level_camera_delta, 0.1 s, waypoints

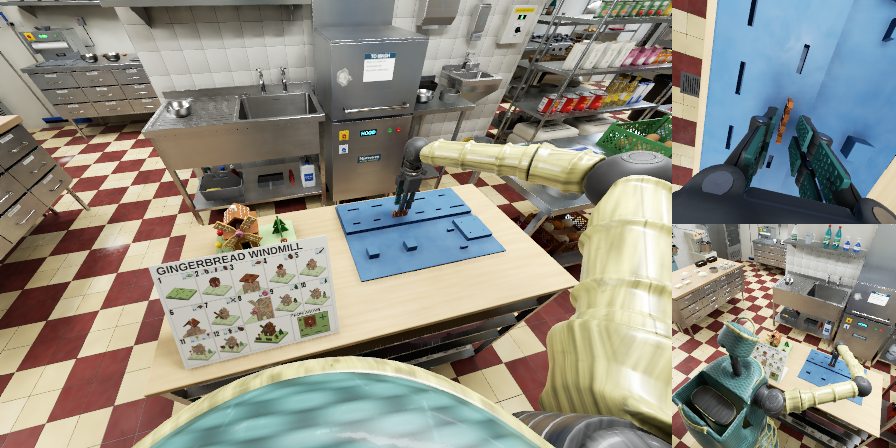R 271 627 743, 0 100 1, 24 1 -97, 26. Base. Head -8 45. Camera 1565, 0 71 70, 100 0 0

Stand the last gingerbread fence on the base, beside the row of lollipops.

R499519499 E500500
